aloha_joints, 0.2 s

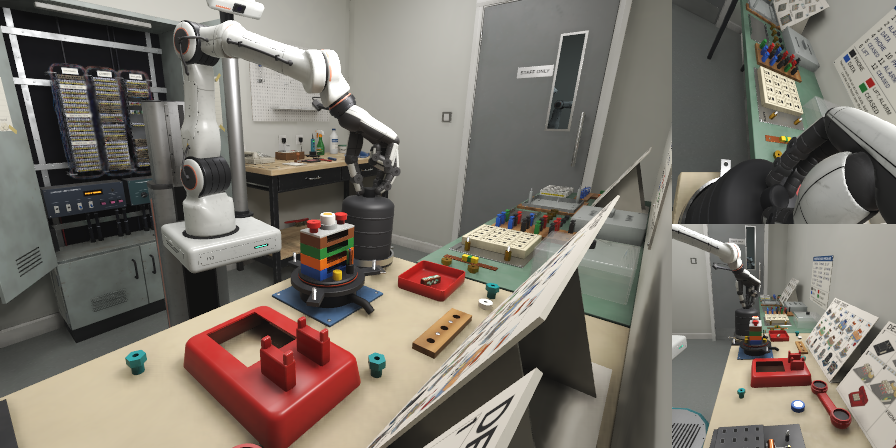R joints -18 -3 111 16 54 -79, 520 248 202, 7 -6 -100, 43 90 -2, 20, tips 21 39 177, 35 80 179, 8 80 178, -14 60 80, -31 59 73. Torso joints 465. Base. Camera 1123 -361 361, -74 61 -29, 63 77 1
[-0.320, -0.053, 1.945, 0.287, 0.940, -1.372, 0.15, 0.021, 0.039, 0.177, 0.035, 0.080, 0.179, 0.008, 0.080, 0.178, -0.014, 0.060, 0.080, -0.031, 0.059, 0.073, 0.465, 0.000, 0.000, 0.000]

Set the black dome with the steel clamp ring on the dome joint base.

[-0.323, -0.067, 1.891, 0.228, 1.001, -1.321, 0.04, 0.025, 0.077, 0.164, 0.030, 0.061, 0.171, 0.007, 0.062, 0.168, -0.014, 0.061, 0.080, -0.031, 0.060, 0.072, 0.465, 0.000, 0.000, 0.000]
